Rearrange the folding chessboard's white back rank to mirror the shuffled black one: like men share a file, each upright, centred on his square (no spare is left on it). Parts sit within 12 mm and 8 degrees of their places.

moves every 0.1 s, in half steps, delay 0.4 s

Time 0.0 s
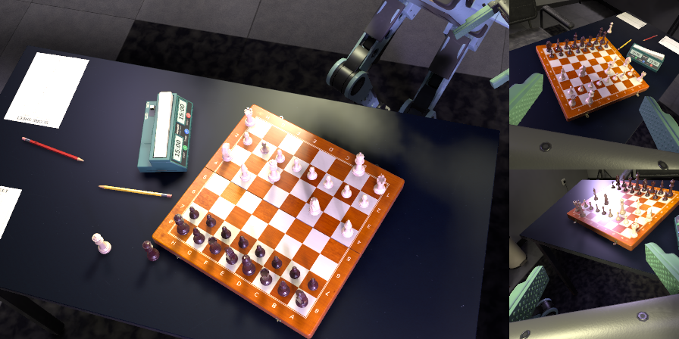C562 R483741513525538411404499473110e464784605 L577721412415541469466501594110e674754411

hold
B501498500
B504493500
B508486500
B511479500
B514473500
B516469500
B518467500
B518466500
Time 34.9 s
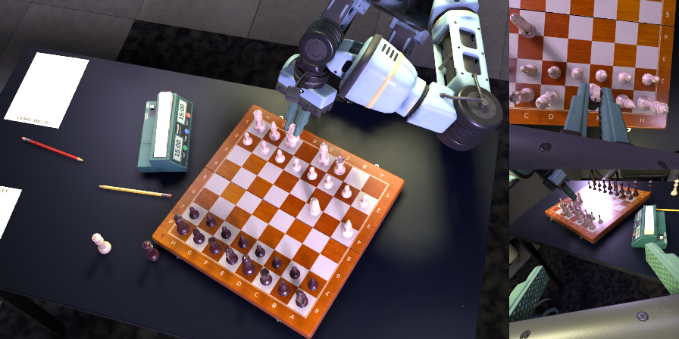C562 R447742522525538411404499473110e427784614 L498776414470591470428499570012e580751399

hold
hold
L499514503
L499528503
L501526502
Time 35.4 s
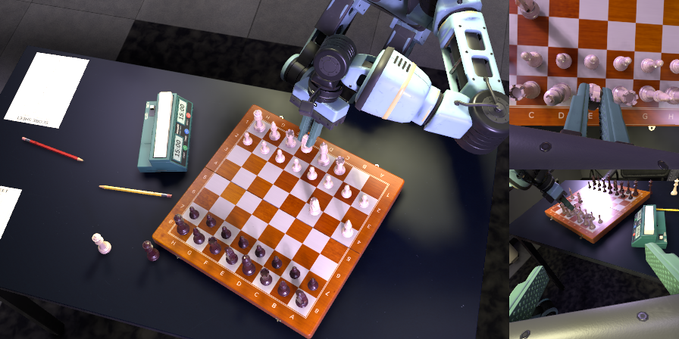C562 R446742522525538411404499473110e427784614 L503787414471591471430500571012e587756399

L500516500500500500510
L500508500500500500509
hold
hold
hold
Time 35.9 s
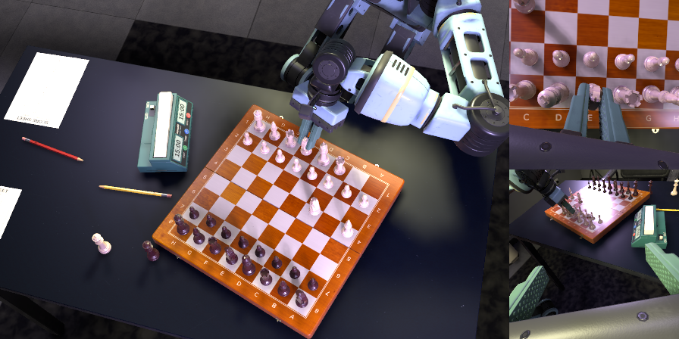C562 R446741522525538411404499473110e427784614 L502791415471591471430500571012e587758399

hold
L500484500
L499466498
L501452491500490500500
L502450482500480500503
L502462467500472500500
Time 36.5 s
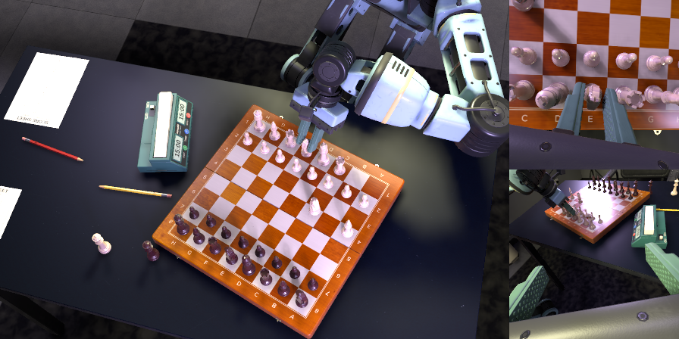C562 R446741522525538411404499473110e427784614 L502792415471591471430500571021e587758399

L503482452500468500500
L502494444500466500500
L502498444500466500500
L504500443500466500500e498492501
L504500443500468500504e498490501
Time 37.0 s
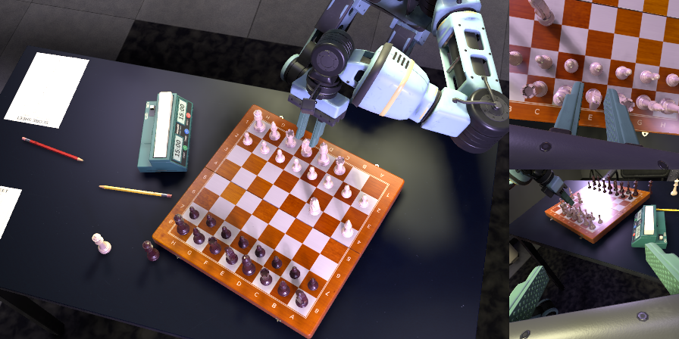C562 R446741522525538411404499473110e427784614 L503781411474591468422500562024e585754399

L504500443499468498500e496486500
L504504443499466498505e489482500
L504504443500466500500e494484500
L505506445498468501500
L502512454498474501500
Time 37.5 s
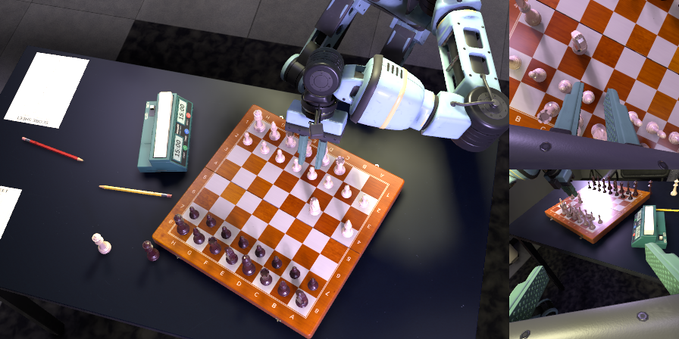C562 R446741522525538411404499473110e428784614 L504780395485592463406499535024e584752399

L500518468500482500500
L502510482
hold
L500500500
L498500501500500500500
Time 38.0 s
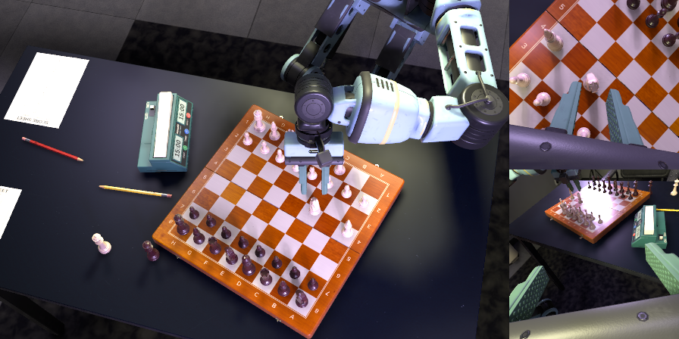C562 R447741522525538411404499473110e427784614 L505781382497592460400500508029e581750399

L500504500
L500516500
L500528500
L500534500
L502530499
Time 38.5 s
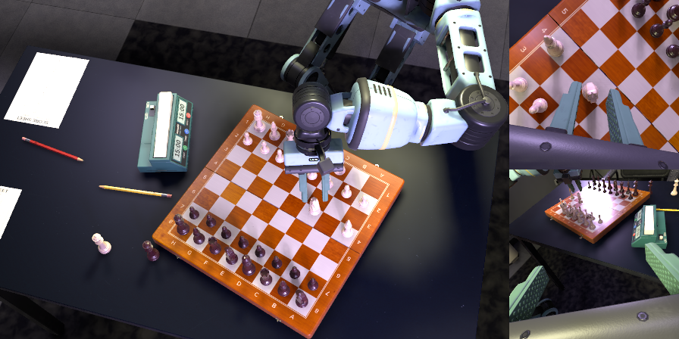C562 R447741522525538411404499473110e427784614 L505783379499592460400500502029e581750399

L500522500
L500514500
hold
L500502500
L500500500500500500470
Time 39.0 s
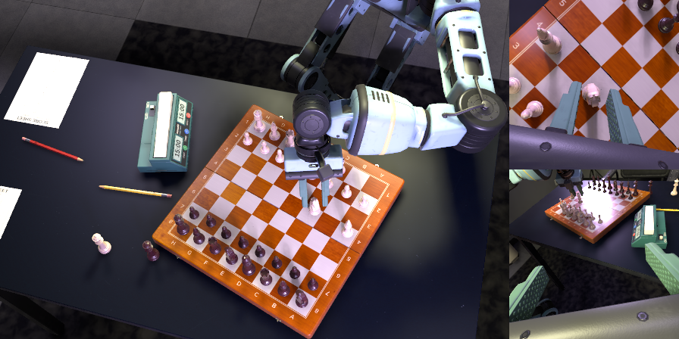C562 R446741522525538411404499473110e427784614 L505789379499592460400500502029e581753399

hold
L500500500
hold
L500498500
L503484501
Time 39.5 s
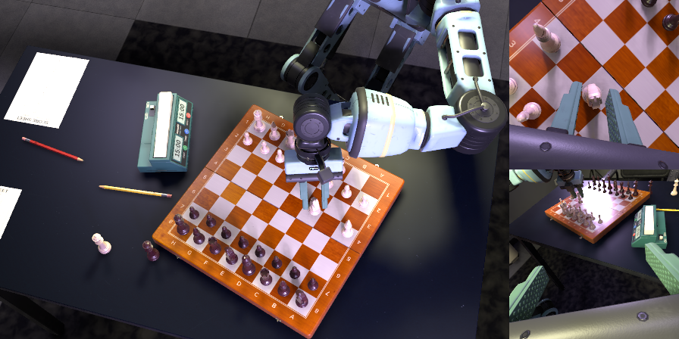C562 R446741522525538411404499473110e427784614 L505792379499592460400500502021e582754399

L505468502
L520452507500504500500
L537448514500508500500
L562456521500512500500
L579472528502516499500
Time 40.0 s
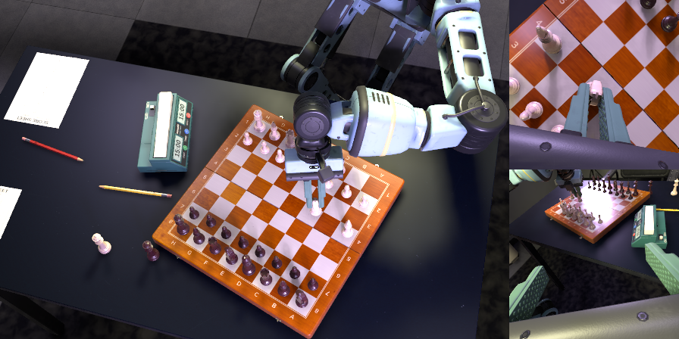C562 R446741522525538411404499473110e427784614 L505789379499592460400500502013e582754399

L586488529502516499500
L586502529502516499500
L577518528502516499500e595504526
L568528526502514499500e584504528
L542532516500510500500e555508522
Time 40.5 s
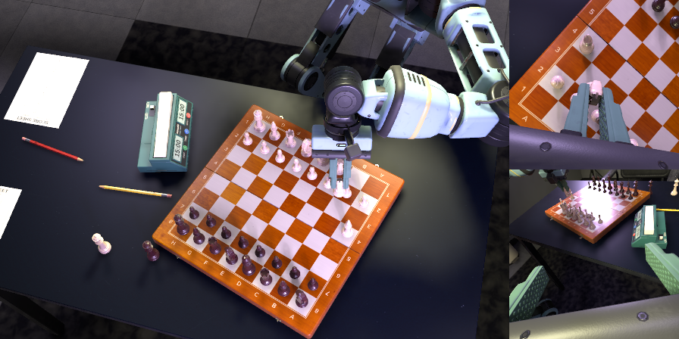C562 R446741522525538411404499473110e427784614 L520779384494592460401500513013e594750400

L520532507e528506513
L507520502500502500500e508506505
Le505502502
hold
hold
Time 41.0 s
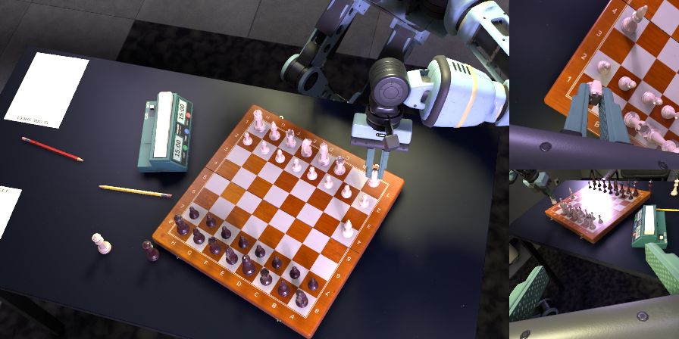C562 R447741522525538411404499473110e427784614 L536785390490592461403500524013e616751406

L501516502
L501528504
L503526501
L502518499500500500510
L500510500500500500509
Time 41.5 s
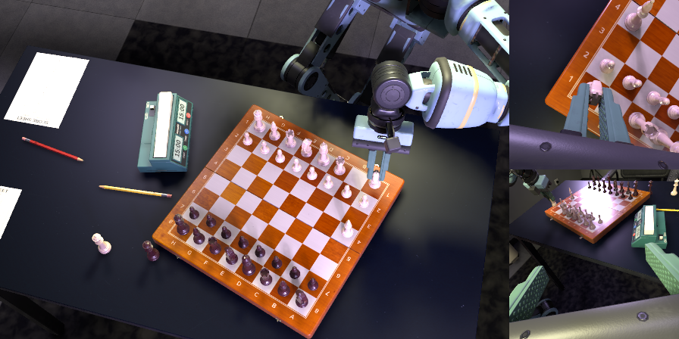C562 R446741522525538411404499473110e427784614 L537786390490591461403499525013e618752407

hold
hold
hold
hold
L500480500
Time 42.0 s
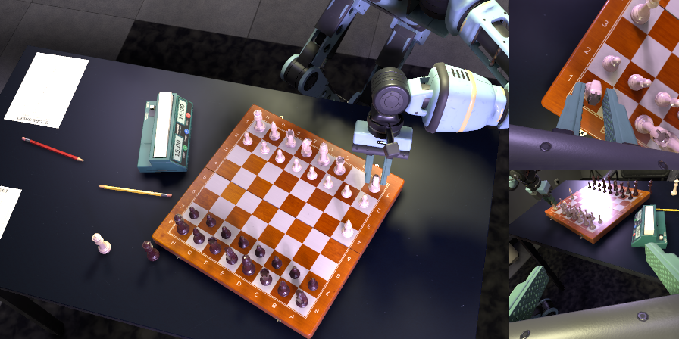C562 R446741522525538411404499473110e427784614 L537792390490591461403500525022e619754407

L497458499500502500500
L488442485500508500500
L479438467500512500503
L461458442500518500500
L447486422499520498503
L443504417499520498500e450498483
L445510423500520500500e454496486
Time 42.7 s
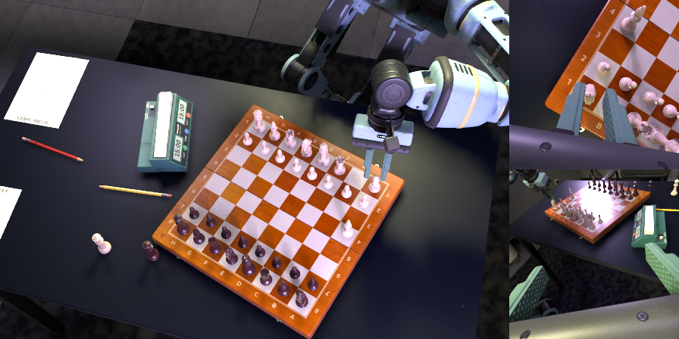C562 R447741522525538411404499473110e427784614 L536784389489591461404500527022e618752407

L458512441499514503500
L474518461498508501500
L488514481498504501500
hold
hold
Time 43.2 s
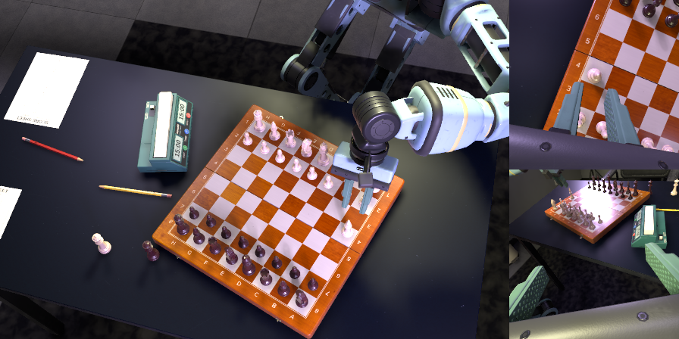C562 R446741522524538411404499473110e427784614 L523779371483592464410500543025e606751402

hold
L500520500
L500540500
L501548502
L501542502
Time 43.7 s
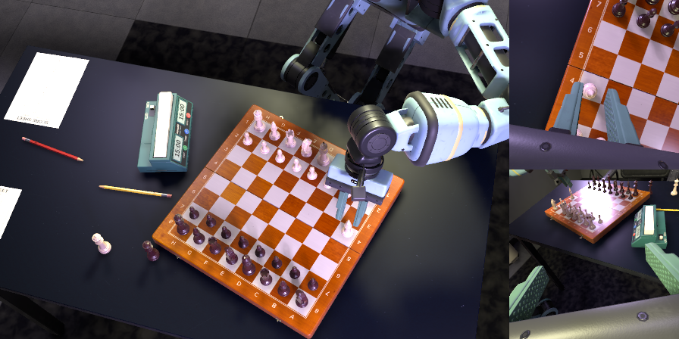C562 R447741522525538411404499473110e427784614 L520782365481592465412500547025e603752402

L500530500
L500518500
hold
hold
L500500500500500500475
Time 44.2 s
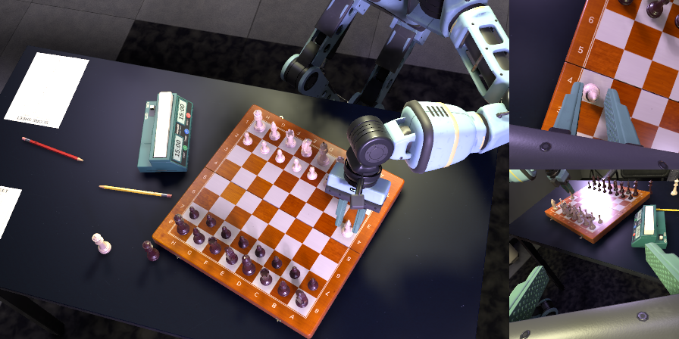C562 R446741522525538411404499473110e427784614 L520791365481591464412500547025e604755402

hold
hold
hold
L500498500
L500484500
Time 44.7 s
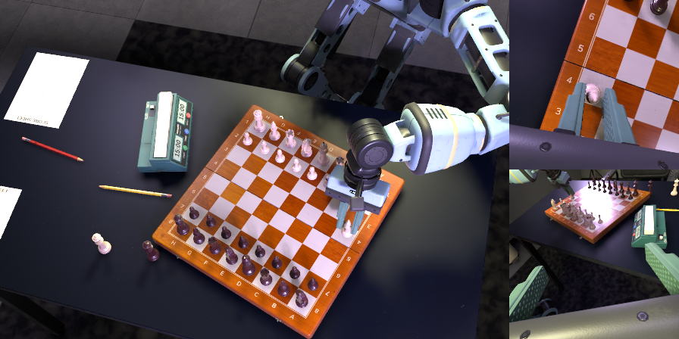C562 R446741522525538411404499473110e427784614 L520793365481591464412500547020e605756402

L501466504
L505446518500504500500
L508438533500506500500
L515444556500506500500
L520462576502508499500
L525484587502510499500e532486511
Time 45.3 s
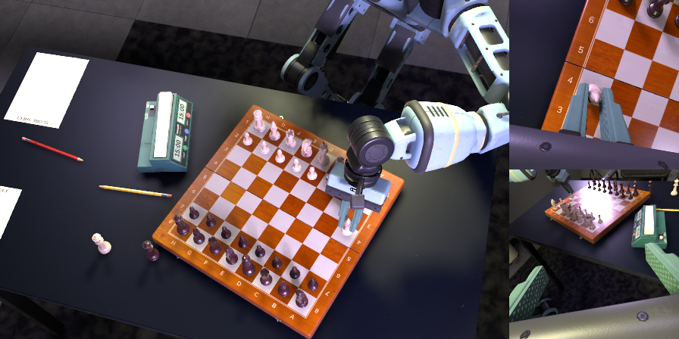C562 R446741522525538411404499473110e427784614 L520791365481591464412500547014e605755402

L525504589502510499500
L522526579500510500500
L518542564502510499500
L511544541
L505538519502504499500
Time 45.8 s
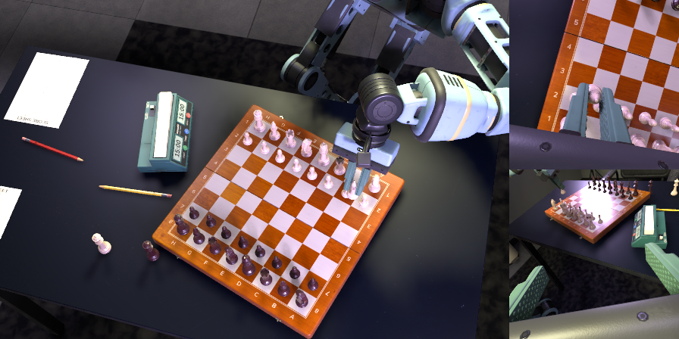C562 R446741522525538411404499473110e427784614 L524778382478591466415500553014e610750404

L500522506
hold
L500500500
hold
L500502500
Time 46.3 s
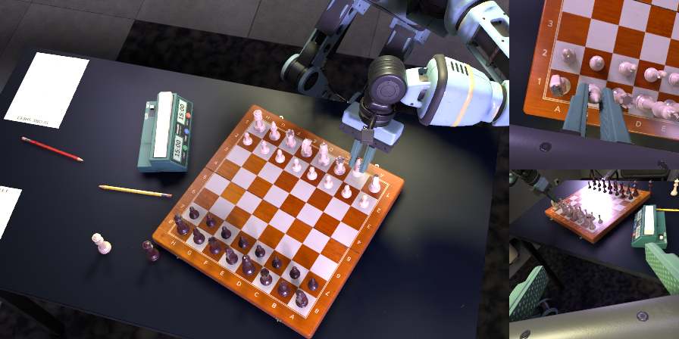C562 R447741522525538411404499473110e428784614 L528787396476592467419500559014e616753406

L499516498
L499530498
L501528497
L500518500500500500510
L500508500500500500509
hold
L500500500
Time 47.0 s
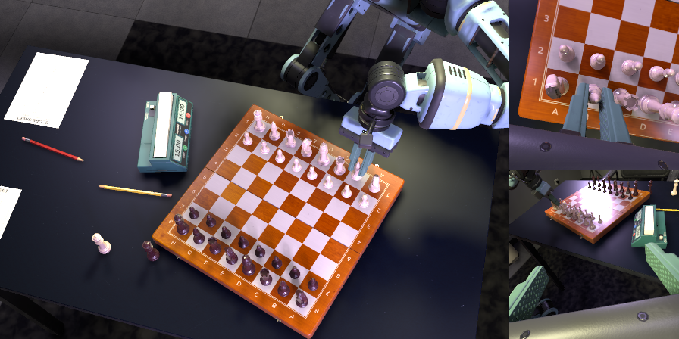C562 R446741522525538411404499473110e428784614 L528791396476592468419500559014e617754406

hold
hold
L501484502
L501466504498500501505
L505446509497500503500
L510430515495500504512
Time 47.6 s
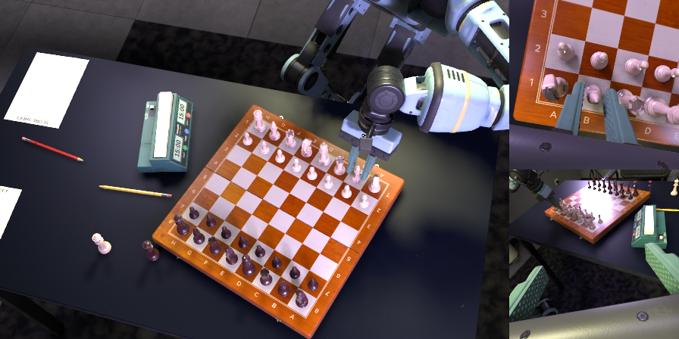C562 R446741522525538411404499473110e428784614 L528793396476592468419500559023e617755407

L513420523490500508500
L516416530488500509507e508470505
L518422531488498509500e513470506
L518432531490498506500
L516450524493500505500
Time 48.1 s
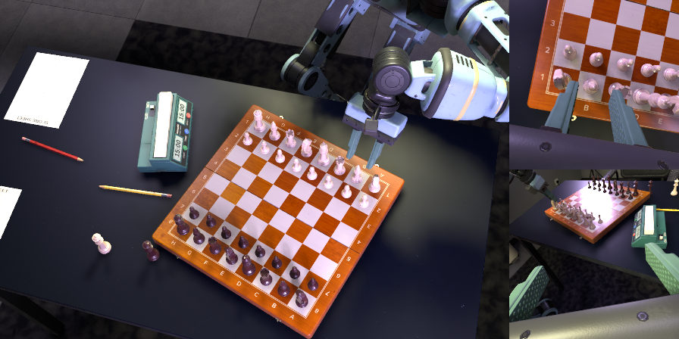C562 R446741522525538411404499473110e428784614 L530780399474590465419500559036e618752407

L509464518495500504500
L505482509
L501494502500500500503
L500500500
hold
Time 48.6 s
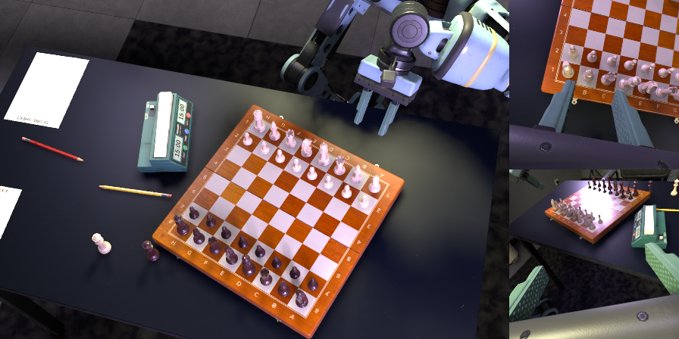C562 R446741522525538411404499473110e427784614 L534763406468584457419500559043e620745408

hold
hold
hold
hold
hold
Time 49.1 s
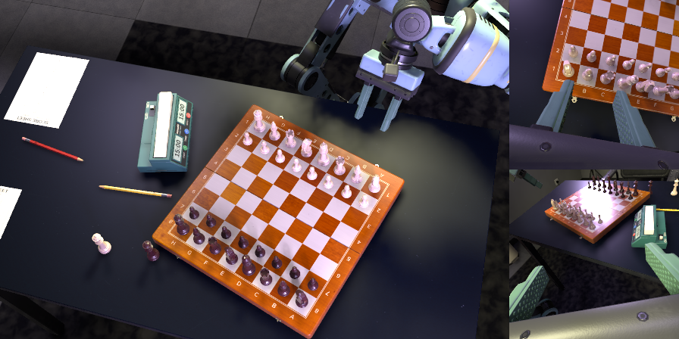C562 R446741522525538411404499473110e427784614 L535761407468584456419500559046e620745408

hold
hold
hold
hold
hold
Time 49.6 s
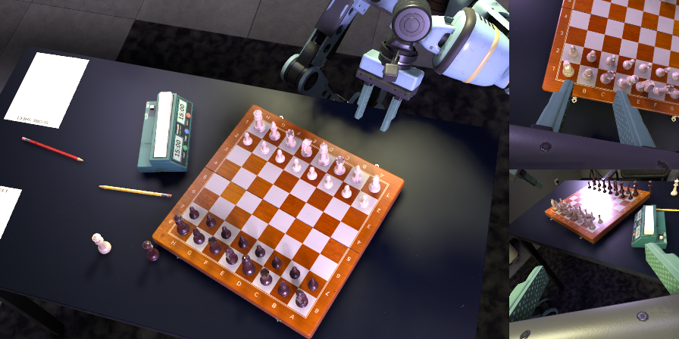C562 R446741522525538411404499473110e427784614 L535761407468584456419500559046e620745408

done
